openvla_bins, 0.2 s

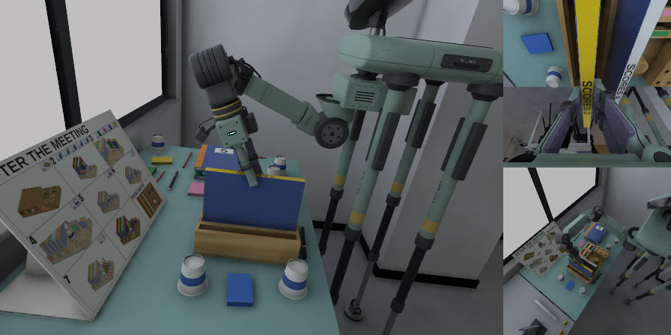R 2 19 661, 32 86 39, 5 -42 91, 16. Base. Camera 1269, 10 -91 -41

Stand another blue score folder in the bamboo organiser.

128 132 130 128 128 128 17 128 128 128
